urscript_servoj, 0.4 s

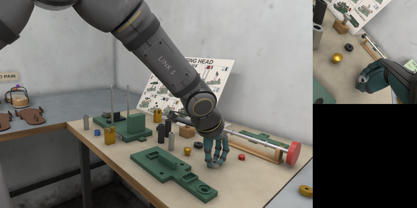R joints 16 41 5 92 23 12 -34, 604 -79 836, 0 0 -100, 100 0 0, 18, tips 14 24 105, 19 55 106, 3 55 106. Torso joints 511. Base. Camera 164 -355 1117, 63 73 -25, 76 -65 3
servoj([0.2753, 0.7110, 0.0866, 1.6052, 0.4052, 0.2082, -0.5984])
rq_move(197)
set_thumb([0.014, 0.024, 0.105])
set_index([0.019, 0.055, 0.106])
set_middle([0.003, 0.055, 0.106])
set_torso([0.511])
set_base([0.000, 0.000, 0.0000])

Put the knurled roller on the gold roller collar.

servoj([0.2577, 0.6774, 0.0659, 1.6090, 0.4010, 0.2378, -0.5802])
rq_move(244)
set_thumb([0.013, 0.031, 0.103])
set_index([0.018, 0.053, 0.104])
set_middle([0.003, 0.050, 0.104])
set_base([0.000, 0.000, 0.0001])
